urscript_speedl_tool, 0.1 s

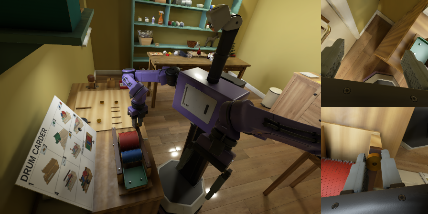R -54 590 638, 0 100 0, 77 0 64, 24. L 147 403 237, -37 87 -33, -67 0 74, 94. Base. Camera 698, 7 58 81, 99 -13 0

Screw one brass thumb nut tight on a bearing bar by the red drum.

speedl(in_tool([0.000, 0.000, 0.000, 0.00, 0.00, 0.67]), a=5) # right
rq_move(210) # right
speedl(in_tool([0.000, 0.000, 0.000, 0.00, 0.00, 0.00]), a=5) # left
rq_move(0) # left
set_base([0.000, 0.000, 0.00])
